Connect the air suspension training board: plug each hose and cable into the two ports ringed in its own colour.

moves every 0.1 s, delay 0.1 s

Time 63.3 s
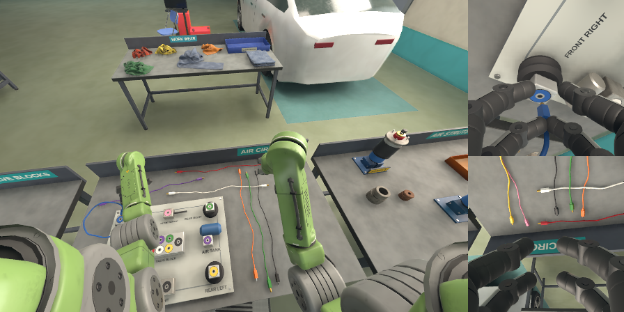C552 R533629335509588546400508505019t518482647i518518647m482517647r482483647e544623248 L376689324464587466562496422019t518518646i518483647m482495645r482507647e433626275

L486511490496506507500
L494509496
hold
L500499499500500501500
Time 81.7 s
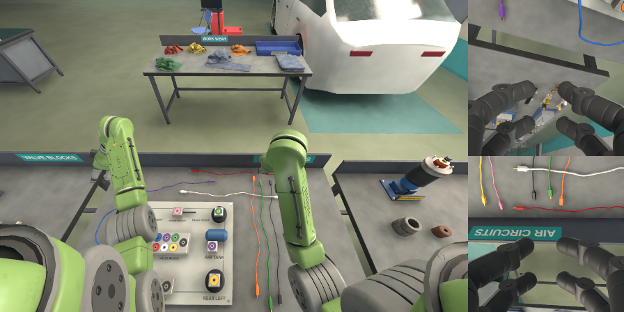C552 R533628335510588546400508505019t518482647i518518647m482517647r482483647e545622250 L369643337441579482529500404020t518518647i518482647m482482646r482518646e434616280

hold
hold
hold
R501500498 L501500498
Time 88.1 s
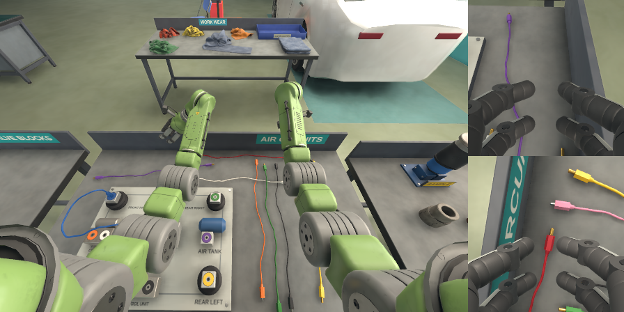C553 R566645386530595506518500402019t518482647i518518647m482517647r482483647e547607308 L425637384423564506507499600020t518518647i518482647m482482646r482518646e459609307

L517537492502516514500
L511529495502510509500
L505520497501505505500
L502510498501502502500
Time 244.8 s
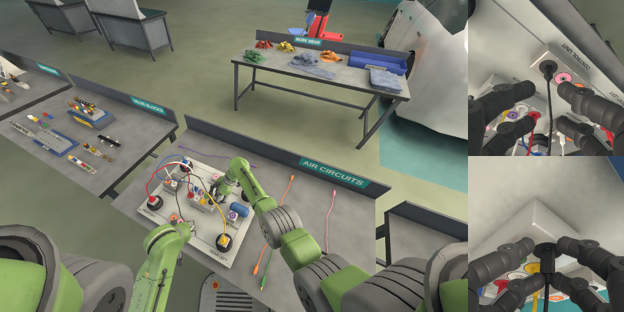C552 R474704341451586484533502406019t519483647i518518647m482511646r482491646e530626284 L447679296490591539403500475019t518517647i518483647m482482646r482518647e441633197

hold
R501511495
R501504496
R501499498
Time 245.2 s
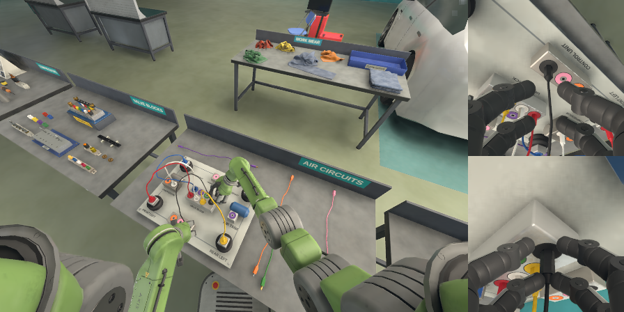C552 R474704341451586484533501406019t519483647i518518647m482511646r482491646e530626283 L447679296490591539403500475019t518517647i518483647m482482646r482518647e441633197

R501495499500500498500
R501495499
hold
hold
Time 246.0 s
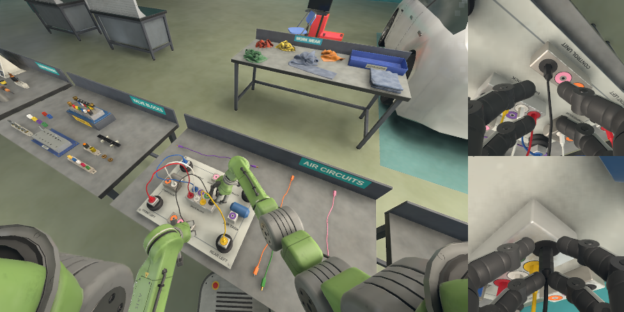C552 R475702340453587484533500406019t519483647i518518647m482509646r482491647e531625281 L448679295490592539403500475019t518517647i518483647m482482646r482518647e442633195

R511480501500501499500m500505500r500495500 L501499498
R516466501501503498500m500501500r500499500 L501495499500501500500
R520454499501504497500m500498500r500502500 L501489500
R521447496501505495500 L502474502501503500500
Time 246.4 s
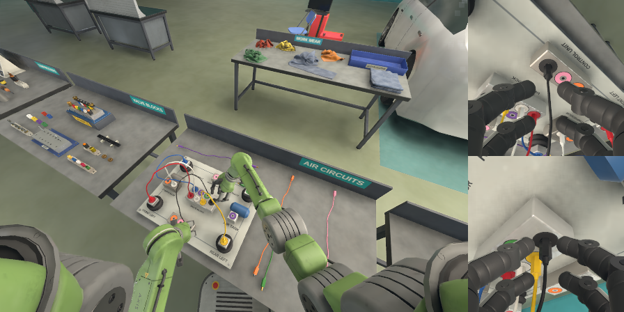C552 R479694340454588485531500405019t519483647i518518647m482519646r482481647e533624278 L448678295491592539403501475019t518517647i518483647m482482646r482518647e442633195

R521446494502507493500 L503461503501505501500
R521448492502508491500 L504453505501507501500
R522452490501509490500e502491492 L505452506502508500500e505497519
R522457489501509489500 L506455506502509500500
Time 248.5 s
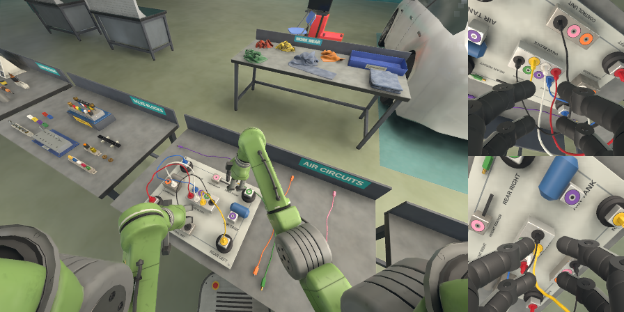C552 R497656335476597498509500400019t519483647i518518647m482518646r482482647e538614265 L452646300498590544400500495019t518517647i518483647m482482646r482518647e445632208

B501502497
B506509487
B512518472
B519528457
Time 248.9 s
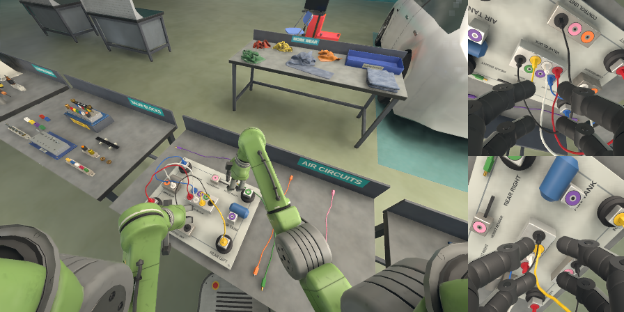C552 R497656335476597499509501400019t519483647i518518647m482518646r482482647e537614267 L451646301498589545400500495019t518517647i518483647m482482646r482518647e444633208

B524536445
R495501503499500499500 B529542436
B532546429
B534547426
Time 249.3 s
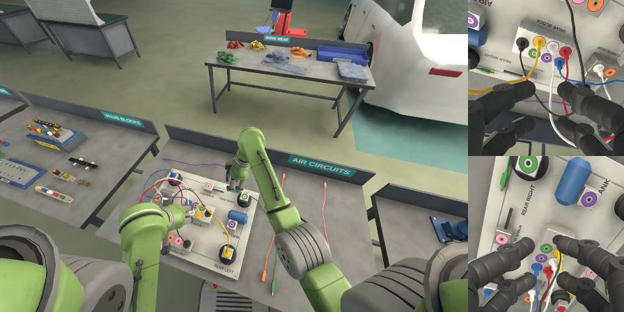C552 R497656335477597498509500400019t519483647i518518647m482518646r482482647e539614266 L452646300498590545400500495019t518517647i518483647m482482646r482518647e448633206

B534547425
B533546427
B530542433
B525536443
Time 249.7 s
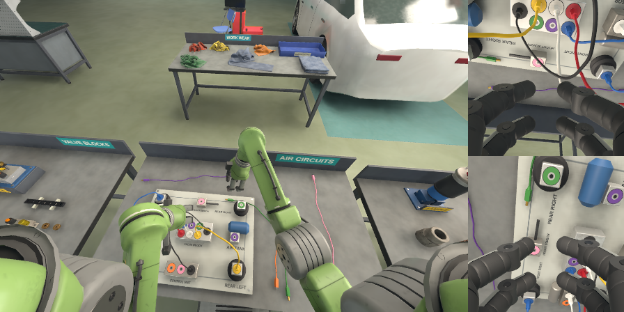C552 R498656335477597498509500400019t519483647i518518647m482518646r482482647e539614265 L452647300498590544400500495019t518517647i518483647m482482646r482518647e448632205

B520528456
B514521469
B507511484
hold
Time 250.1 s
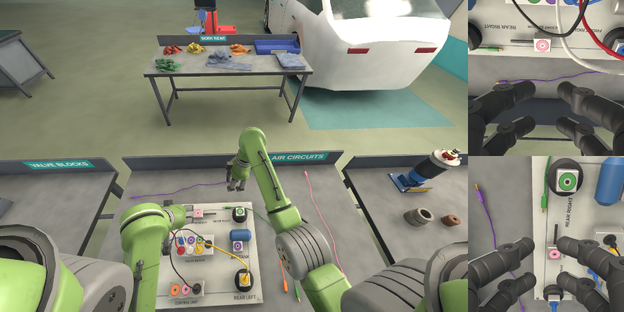C553 R498656334477597498509500400019t519483647i518518647m482518646r482482647e540614264 L453647299498590544400500495019t518517647i518483647m482482646r482518647e447632206

hold
hold
R500500500
hold
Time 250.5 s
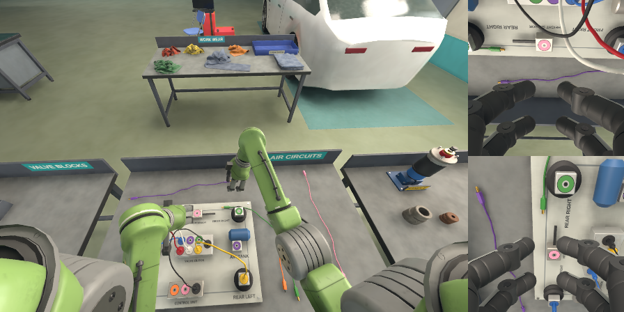C552 R497656335476597498509500400019t519483647i518518647m482518646r482482647e537614266 L452646300498590544400500495019t518517647i518483647m482482646r482518647e444632209

hold
hold
hold
hold
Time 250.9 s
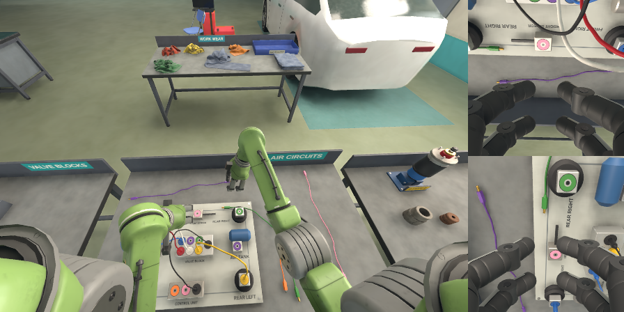C553 R498656335477597498509500400019t519483647i518518647m482518646r482482647e538614265 L452647300498590544400500495019t518517647i518483647m482482646r482518647e445632208

R503500497 L502499498
R507504493500502498500 L504502501500504500500
R513509487500505495500 L506505504499508500500
R523516478501508491500 L510509508497514500500
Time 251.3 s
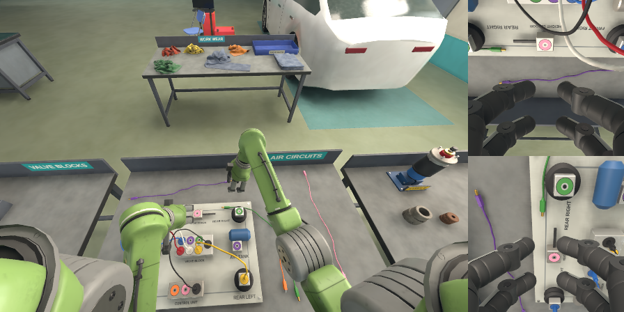C552 R499658333479598498507500400019t519483647i518518647m482518646r482482647e538614265 L453647301500590544400500499019t518517647i518483647m482482646r482518647e445633209

R532522471501511488500e510517469 L514512511497519500500e504502510
R536525467500512486500e511516467 L517514512497521501500e503507519
R537526466499512485500e511512469 L518514512497521501500e502510523
R536526466498513485500e511508471 L518514514497522501500e502509525
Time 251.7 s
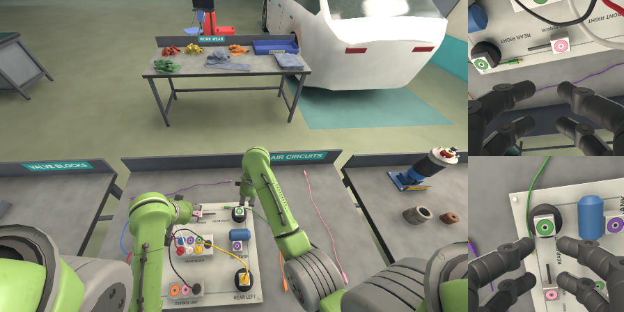C552 R513666321496600501492501400019t519483647i518518647m482518646r482482647e542619252 L459652305510592538403500525019t518517647i518483647m482482646r482518647e447634215

R535526467497513485500e510505473 L517514514497522501500e502505524
R534526467496513485500e509504476 L517514514497522501500e502505525
R534526467496514485500e509503479 L516515514497522502500e501505525
R533526467495514486500e507502482 L517515515497521502500e502504526
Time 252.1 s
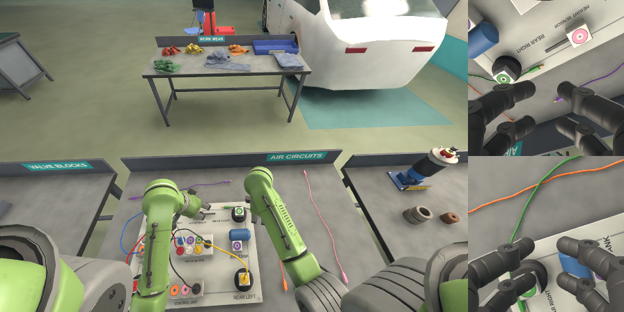C552 R528677307516599496473500404019t519483647i518518647m482518646r482482647e546622240 L466658311519594529416500555019t518517647i518483647m482482646r482518647e447637225

R532526467494514486500e506502486 L517514515497521502500e502504527
R532525468494514486500e504502489 L517514515498522502500e503504527
R532525468493515486500 L517514515498522503500e503504527
R530525468492515486500 L517514516498522503500e504503527
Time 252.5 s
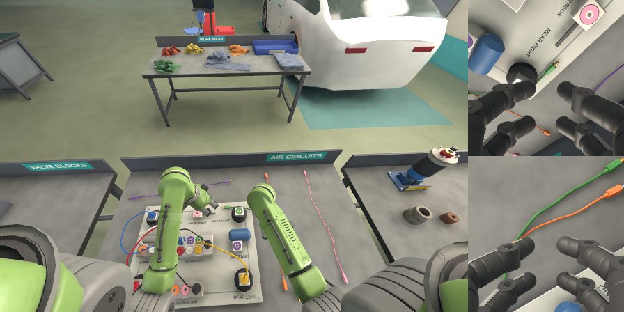C552 R542688293533593483453500412019t519483647i518518647m482518646r482482647e549623234 L474665317523595518438500578019t518517647i518483647m482482646r482518647e448639236

R528524468491516487500 L517514516499522503500e505503527
R527523468490517487500 L517515516499522503500e506503526
R525521468490518487500 L517515515499522503500
R521519468488519488500 L517514516499522502500
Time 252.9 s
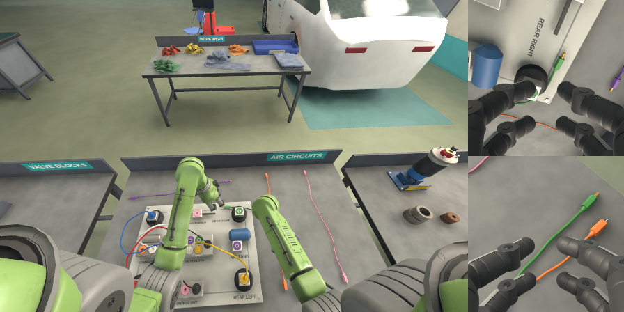C552 R554698279543581461433500425019t519483647i518518647m482518646r482482647e549624233 L481671324523597508466500594019t518517647i518483647m482482646r482518647e450640248

R517518468487521489500 L516514515500522502500
R511515470486523489500 L514513513500521502500
R506513472485523490500 L511511511500518502500
R504514474486522492500 L507507507501512502500
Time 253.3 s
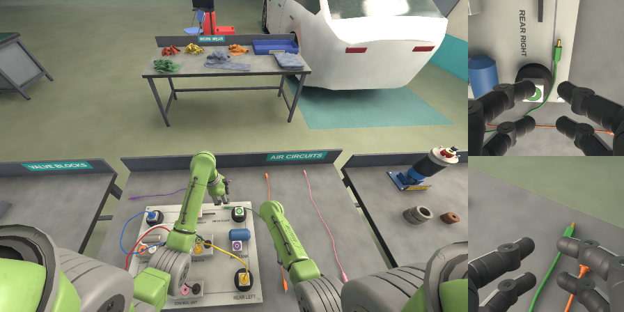C552 R560704266538564433413500450019t519483647i518518647m482518646r482482647e547625240 L487677330521598500497501600019t518517647i518483647m482482646r482518647e454640259

R503516477487520494500 L503503503501506501500
R502516483491514497500 L501501500
R501513491496507499500
R500508496
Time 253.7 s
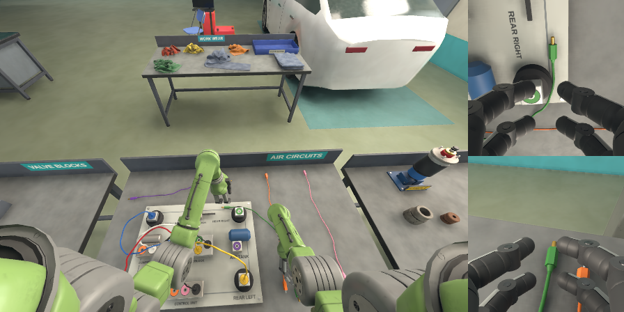C553 R561710257524549416404500473019t519483647i518518647m482518646r482482647e547627252 L489679331519598499505500600019t518517647i518483647m482482646r482518647e455640261

R499503498500501500500
hold
hold
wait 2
L499499499
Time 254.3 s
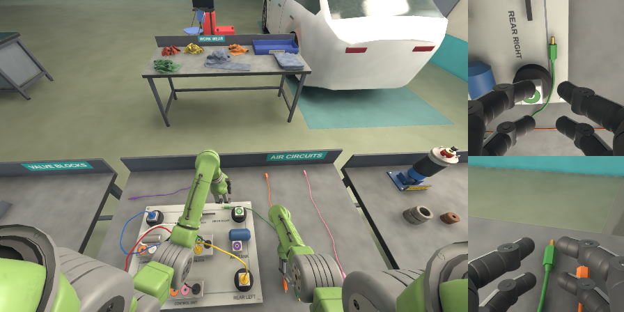C552 R561712256522549415403500474019t519483647i518518647m482518646r482482647e547629253 L489679332520598499505500600019t518517647i518483647m482482646r482518647e455640262

hold
hold
L499500499
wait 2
R501500497499503500500 L500499499
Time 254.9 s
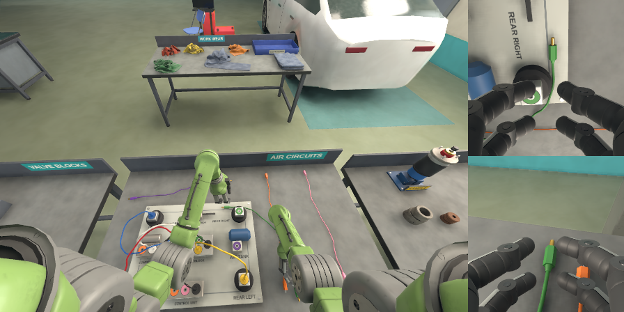C552 R561712256522549416403500474019t519483647i518518647m482518646r482482647e547629253 L488679332520598499505500600019t518517647i518483647m482482646r482518647e455640262

R502501495498506499500
R502501494498508499500
R501501495498509499500
R502502494498509500500
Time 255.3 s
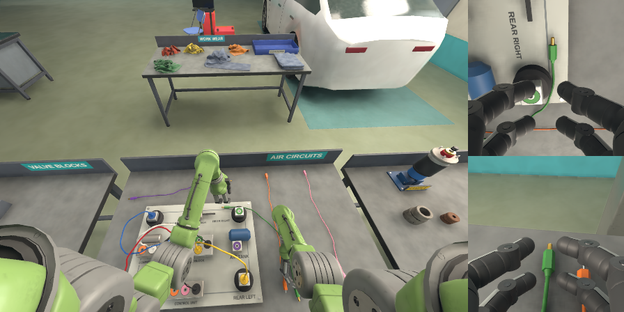C552 R561712255515546413401500483019t519483647i518518647m482518646r482482647e548629254 L489679332520598499505500600019t518517647i518483647m482482646r482518647e455640262

R502502494498508500500e505505502 Le500499500
R502501494498508500500e505506501 Le500498500
R502501494498508499500e505505502 Le500498500
R502501494497508499500e505504504 Le500498500
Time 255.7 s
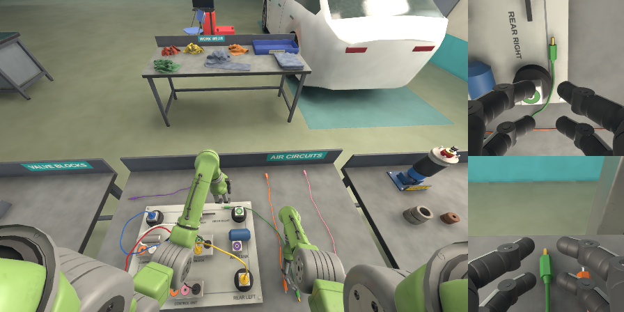C552 R562713253504543410400500495019t519483647i518518647m482518646r482482647e550630256 L489679332520598499505500600019t518517647i518483647m482482646r482518647e455640261

R502503494497508500500
R502508495498508500500
R501512496499507500500
R501512497499504500500
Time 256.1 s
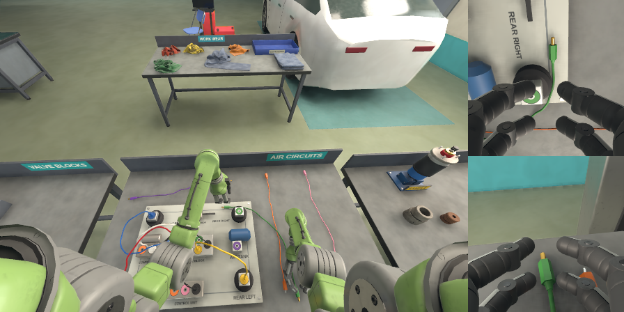C552 R562715250493540408400500507019t519483647i518518647m482518646r482482647e553633258 L489679332520598499505500600019t518517647i518483647m482482646r482518647e455639261

R500509498
R500505499
hold
hold
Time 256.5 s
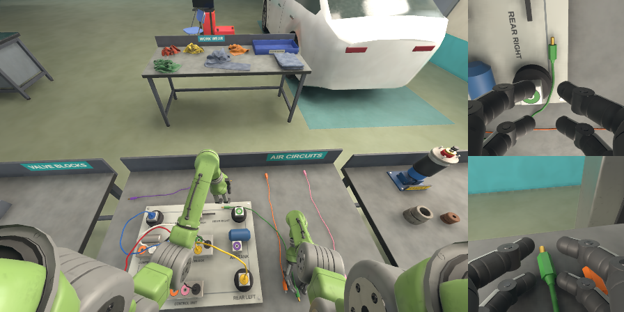C552 R562719250491539408400500510019t519483647i518518647m482518646r482483647e554636259 L488679332520598499505500600019t518517647i518483647m482482646r482518647e455639261

hold
hold
hold
R499500500
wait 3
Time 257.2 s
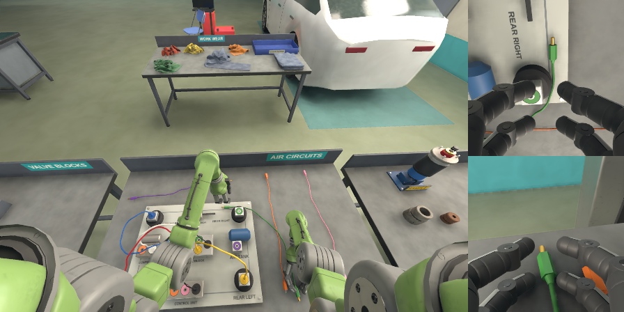C552 R562719250491539408400500509019t519483647i518518647m482517646r482482647e554636260 L488679332520598499505500600019t518517647i518483647m482482646r482518647e455639261

Rm500489499
Rm500485497r500517496
Rr500519495
Rm500491497
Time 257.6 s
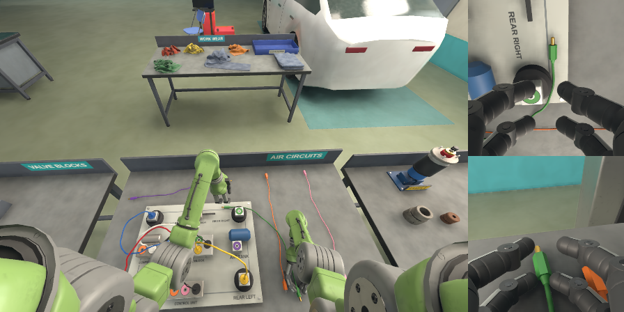C552 R562719250491539408400500510019t519483647i518518647m482510646r482486647e554636260 L488679332520598499505500600019t518517647i518483647m482482646r482518647e455639261

Rm500485494
R499500499m500480490
Rm500477487
Rm500477487
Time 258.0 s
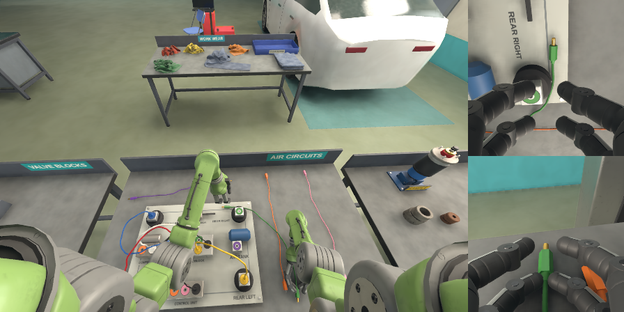C552 R562719250491539408400500509019t519483647i518518647m482509646r482489646e554636260 L489679332520598499505500600019t518517647i518483647m482482646r482518647e455639261

Rm500477487
Rm500477487
hold
hold
R500498499
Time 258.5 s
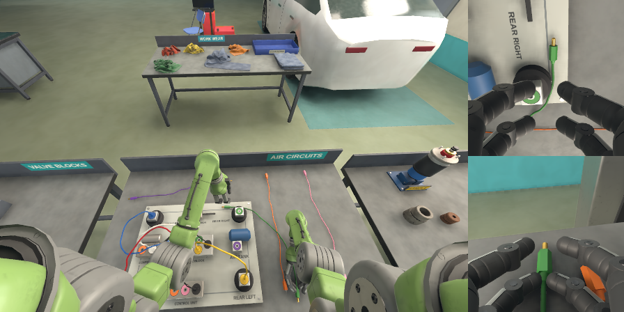C552 R562719250491539408400500510019t519483647i518518647m482508645r482488647e554636260 L489679332520598499505500600019t518517647i518483647m482482646r482518647e455639261

R500496499
R500494498m500497498
R500492498m500496497
R500492498m500494496
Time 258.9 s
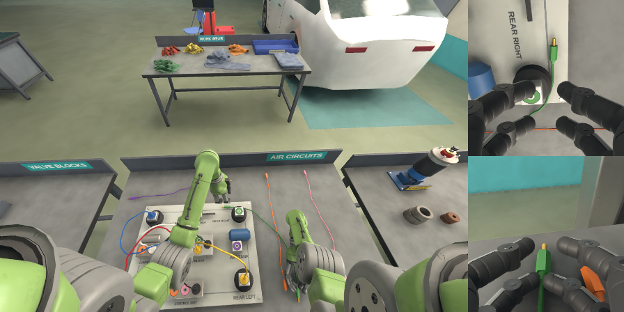C552 R562717250491539408400500510019t519483647i518518647m482505644r482487647e554634259 L488679332520598499505500600019t518517647i518483647m482482646r482518647e455639261

R500493499m500490494
R499495499m500486493
R500497500m500483491
R500498499
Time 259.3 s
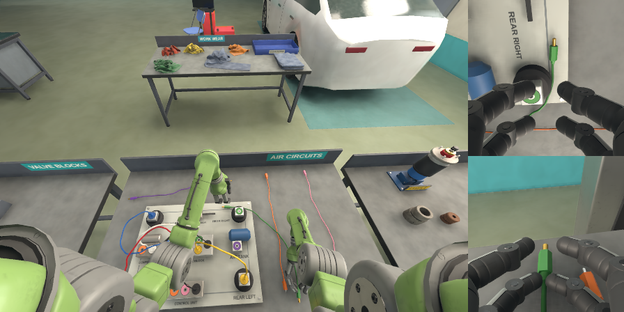C552 R562715250491539408400500510019t519483647i518518647m482507644r482489647e554632258 L489679332520598499505500600019t518517647i518483647m482482646r482518647e455639261

hold
hold
hold
R502498501502496500500 L499506500501501504500
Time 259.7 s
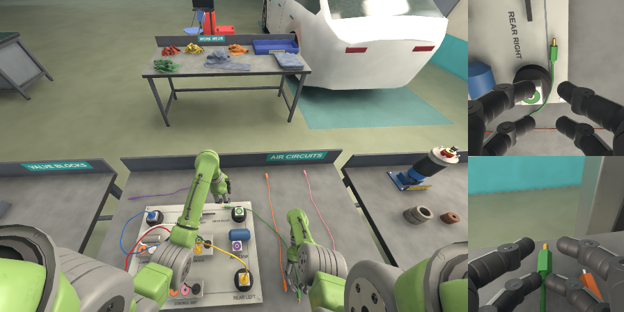C552 R562714250491539408400500510019t519483647i518518647m482506644r482489647e554632258 L488679332520598499505500600019t518517647i518483647m482482646r482518647e455639261

R504496504503492500500 L498513502501502508500
R506495507505488500500 L497520503501503511500
R508494508506485500500 L497524504501503513500
R510493509507482500500 L497528504501503513500
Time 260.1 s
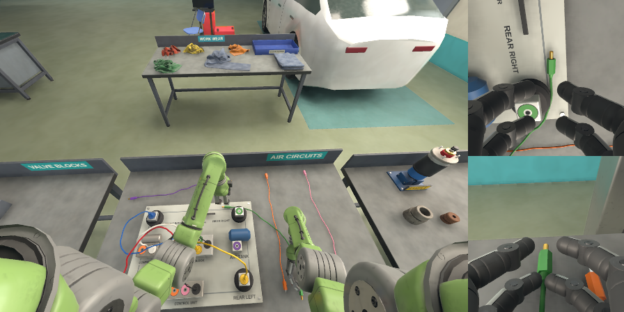C552 R565713253503544410400500496019t519483647i518518647m482506644r482489647e552631256 L487685333507600499508500600019t518517647i518483647m482482646r482518647e456640262

R511492510507481501500e493495482 L498529503502503513500e504502502
R511492510507480502500e494493482 L498530502502502511500
R512492510507480502500 L498529502502502509500
R511493509507482502500 L498527501501501506500
